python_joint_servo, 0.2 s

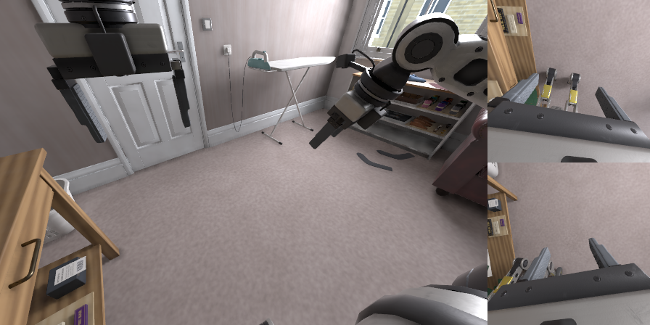R joints 90 93 -65 124 97 -87 18, 372 -362 969, 41 11 -91, 26 -96 0, 75. L joints 125 12 -94 81 -56 99 -110, 403 4 1058, 0 0 -100, 0 -100 0, 110. Torso joints 290. Base. Head -24 38. Camera 119 -35 1176, 72 -32 -62, -41 -91 0
right.servo_j([1.571, 1.615, -1.134, 2.167, 1.688, -1.514, 0.310])
right.gripper.move(0.075)
left.servo_j([2.185, 0.212, -1.642, 1.415, -0.984, 1.721, -1.914])
left.gripper.move(0.110)
torso.move(0.290)
base.move(0.000, 0.000, 0.000)
head.move(-0.417, 0.664)

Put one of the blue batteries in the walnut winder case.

right.servo_j([1.569, 1.607, -1.134, 2.162, 1.685, -1.515, 0.311])
left.servo_j([2.183, 0.212, -1.643, 1.413, -0.986, 1.721, -1.918])
base.move(0.003, 0.000, -0.003)
